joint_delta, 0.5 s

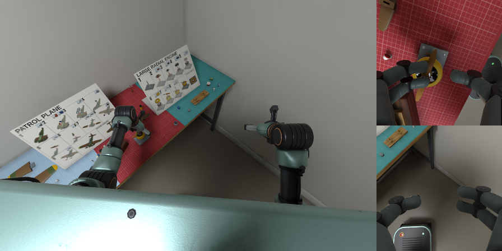R joints -11 7 136 2 -88 92, 458 -266 318, 60 -5 -80, 1 -100 8, 48, tips 0 -34 129, 12 32 130, -12 31 131. L joints 13 10 73 12 -79 63, 512 300 82, 13 -5 -99, -41 -91 -1, 28, tips 0 24 129, 12 -22 131, -12 -21 128. Torso joints 938. Base. Camera 118 4 863, 51 4 -86, 8 -100 0

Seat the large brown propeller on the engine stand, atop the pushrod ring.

R504496498498498497499t500500500i500500500m500500500 L501500480505515495503t500500500i500500500m500495506 B500500500
